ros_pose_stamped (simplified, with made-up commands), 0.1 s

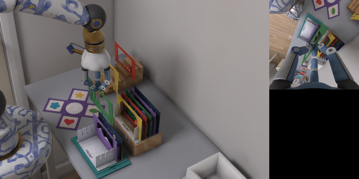R 392 44 1042, 3 0 -100, 94 35 3, 0, tips 0 -8 147, 5 5 147, -6 5 146. Base. Camera 267 -954 1888, 18 74 -65, 98 -21 4
pose: {position: {x: 0.3915, y: 0.0444, z: 1.0424}, orientation: {x: 0.571, y: 0.821, z: 0.009, w: 0.013}}
gripper: {position: 0.0000}
thumb: {thumb_x: 0.0000, thumb_y: -0.0080, thumb_z: 0.1470}
index: {index_x: 0.0052, index_y: 0.0048, index_z: 0.1467}
middle: {middle_x: -0.0063, middle_y: 0.0050, middle_z: 0.1462}
base: {forward: 0.0000, left: 0.0000, turn_left: 0.000}

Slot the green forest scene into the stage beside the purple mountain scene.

pose: {position: {x: 0.3874, y: 0.0210, z: 1.0072}, orientation: {x: 0.571, y: 0.821, z: 0.005, w: 0.014}}
thumb: {thumb_x: 0.0000, thumb_y: 0.0047, thumb_z: 0.1404}
index: {index_x: -0.0085, index_y: -0.0047, index_z: 0.1366}
middle: {middle_x: 0.0060, middle_y: -0.0035, middle_z: 0.1375}
base: {forward: -0.0001, left: -0.0001, turn_left: 0.000}
